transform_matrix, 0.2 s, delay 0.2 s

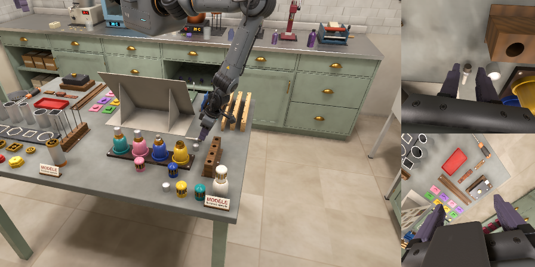R 425 -459 493, 0 0 -100, 0 -100 0, 94. L 96 455 48, 12 -27 -95, 91 41 0, 32. Base. Camera 768 1131 751, -56 -58 -59, -72 69 0
right matrix: 1.000 0.000 0.001 0.425 0.000 -1.000 0.000 -0.459 0.001 0.000 -1.000 0.493; gripper: 0.094
left matrix: -0.391 0.912 0.124 0.096 0.870 0.410 -0.273 0.455 -0.300 0.001 -0.954 0.048; gripper: 0.032
base: 0.000 0.000 0.000

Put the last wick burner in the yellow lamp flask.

left matrix: -0.392 0.912 0.125 0.100 0.870 0.411 -0.273 0.446 -0.300 0.002 -0.954 0.020; gripper: 0.011
